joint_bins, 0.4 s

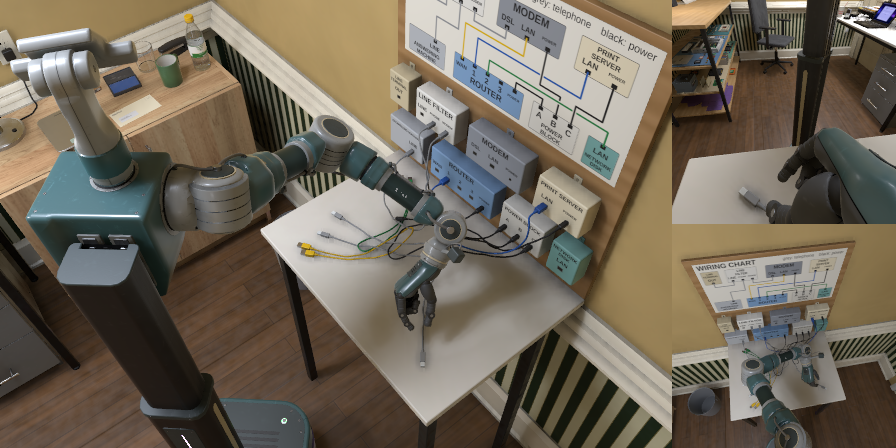R joints 68 23 121 86 -116 -81 163, 78 -520 76, -54 -18 -82, -25 97 -4, 11, tips 15 28 124, 15 66 125, 6 44 75, -10 40 66, -21 39 59. Torso joints 864. Base. Camera -626 -485 1248, 64 11 -76, 8 -99 -8

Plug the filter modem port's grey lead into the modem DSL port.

97 130 127 105 148 108 134 30 128 128 128 128 128 128 128 128 128 128 128 128 128 128 128 128 128 128 128
